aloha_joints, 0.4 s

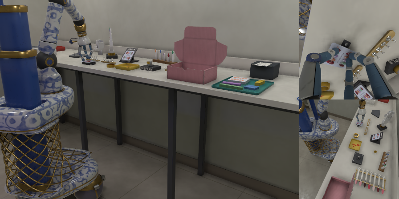R joints 39 14 44 109 -18 53 37, 498 -26 843, 17 -8 -98, 90 -39 19, 21, tips 0 -38 148, 8 4 147, -7 4 147. Torso joints 331. Base. Camera -1297 -922 1153, 92 24 -30, 24 -97 -1
[0.686, 0.236, 0.767, 1.904, -0.318, 0.918, 0.641, 0.15, 0.000, -0.038, 0.148, 0.008, 0.004, 0.147, -0.007, 0.004, 0.147, 0.331, 0.000, 0.000, 0.000]

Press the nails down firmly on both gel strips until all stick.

[0.687, 0.230, 0.766, 1.909, -0.319, 0.908, 0.641, 0.13, 0.000, -0.036, 0.148, 0.007, 0.004, 0.147, -0.007, 0.004, 0.147, 0.331, 0.000, 0.000, 0.000]
